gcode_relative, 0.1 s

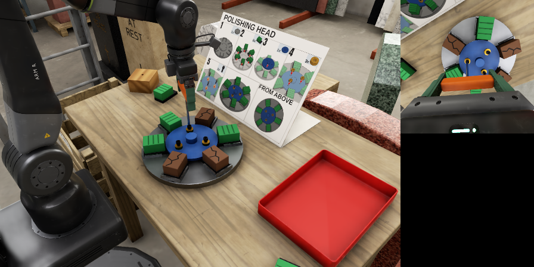R 462 -22 164, 0 0 -100, -35 -94 0, 95. Base. Camera 66 -642 631, 44 63 -64, 79 -61 -6

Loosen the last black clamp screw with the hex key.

G91 G1 X0.3 Y0.0 Z0.3 A0.1 B-0.1 C-12.4 S85.4
